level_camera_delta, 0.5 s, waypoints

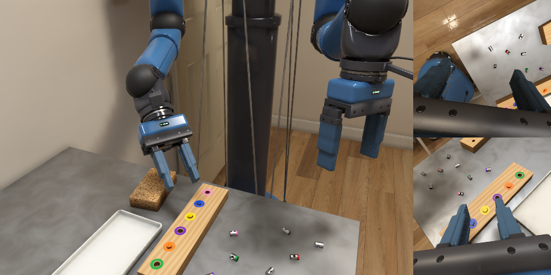R -57 373 506, 36 62 -70, -89 0 -46, 41. L 222 293 454, -4 99 -16, -86 -12 -49, 94. Camera 464, -1 49 87, 100 3 0

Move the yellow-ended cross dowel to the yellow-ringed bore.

R479455540500500500518 L500500500
